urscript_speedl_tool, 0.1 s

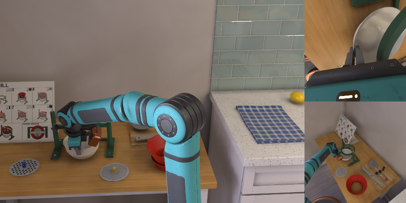R -326 834 1216, -1 96 27, -6 -27 96, 6. Camera 902, 0 44 90, 100 0 0

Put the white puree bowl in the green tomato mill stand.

speedl(in_tool([0.000, 0.027, 0.013, 0.07, 0.09, 0.03]), a=5)
rq_move(207)
